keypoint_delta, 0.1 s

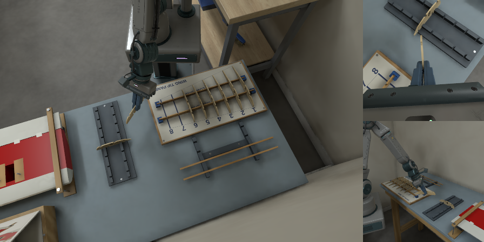R -178 763 366, -25 86 -45, -87 0 48, 2. Base. Camera 853, -1 93 37, 100 1 0

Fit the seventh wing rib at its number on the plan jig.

R521500508517500496523500486 B500500500
